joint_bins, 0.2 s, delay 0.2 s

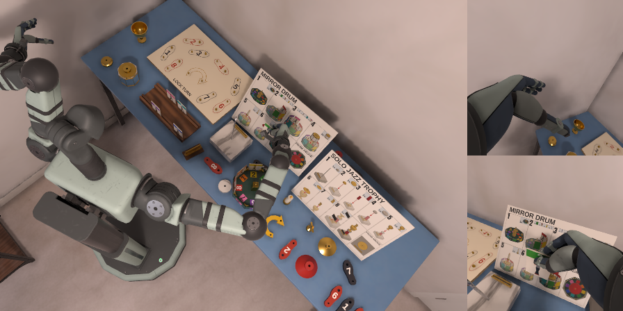R joints 134 83 47 94 38 -11 -39, 542 -415 270, 22 58 -78, 94 -35 0, 0, tips 14 33 105, 18 43 106, 5 44 104, -9 36 46. L joints 159 -10 -91 138 -77 12 39, 387 428 489, 83 -31 -46, -38 -92 -8, 81, tips 13 10 103, 18 -89 104, 3 -89 105, -11 -90 102. Torso joints 763. Base. Camera -100 -440 1586, 34 7 -94, 44 -89 9

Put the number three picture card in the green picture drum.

130 149 132 116 141 118 99 0 128 128 128 128 128 128 128 128 128 128 128 128 128 128 128 128 128 128 128 255 128 128 128 128 128 128 128 128 128 128 128 128 128 128 128 128
